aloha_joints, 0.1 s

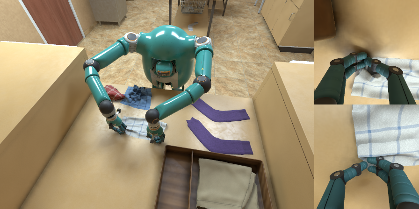R joints 92 54 -80 78 95 -77 -47, 568 -198 12, 0 6 -100, 0 100 6, 0, tips 0 -7 140, 12 9 142, -12 9 143. L joints 100 27 -82 58 -88 82 -38, 582 38 12, 0 2 -100, 0 -100 -2, 0, tips 0 4 138, 12 -7 141, -12 -8 142. Torso joints 457. Base. Camera 1015 179 878, -62 -17 -77, -21 98 -5
[1.741, 0.474, -1.428, 1.016, -1.541, 1.427, -0.670, 0.00, 0.000, 0.004, 0.138, 0.012, -0.007, 0.141, -0.012, -0.008, 0.142, 1.606, 0.934, -1.388, 1.354, 1.650, -1.345, -0.823, 0.00, 0.000, -0.007, 0.140, 0.012, 0.009, 0.142, -0.012, 0.009, 0.143, 0.457, 0.000, 0.000, 0.000]

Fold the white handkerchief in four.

[1.739, 0.455, -1.431, 0.989, -1.542, 1.428, -0.679, 0.00, 0.000, 0.000, 0.138, 0.012, -0.003, 0.142, -0.012, -0.003, 0.141, 1.599, 0.923, -1.388, 1.341, 1.649, -1.340, -0.826, 0.00, 0.000, -0.008, 0.141, 0.012, 0.009, 0.144, -0.012, 0.009, 0.144, 0.457, 0.000, 0.000, 0.000]
